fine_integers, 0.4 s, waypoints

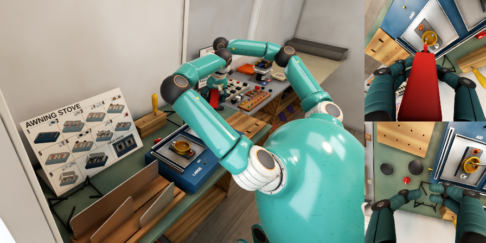R 597 -146 213, 1 0 -100, -48 87 0, 13, tips 0 -16 130, 12 15 130, -12 14 131. L 496 -26 237, 24 -18 -95, 56 83 -2, 35, tips 0 24 144, 12 -28 146, -12 -28 146. Base. Camera -137 725 752, 62 -56 -55, -64 -76 5
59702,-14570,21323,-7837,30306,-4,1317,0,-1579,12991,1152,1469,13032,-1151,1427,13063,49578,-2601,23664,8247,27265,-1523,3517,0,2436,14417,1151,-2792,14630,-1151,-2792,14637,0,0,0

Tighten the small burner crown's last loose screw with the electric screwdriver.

59668,-14528,21305,-7839,30289,-20,1323,0,-1495,12993,1152,1480,13025,-1151,1453,13077,49630,-2558,23500,8141,27219,-1402,2060,0,-1037,12693,1151,264,13483,-1152,304,13440,-6,-52,6
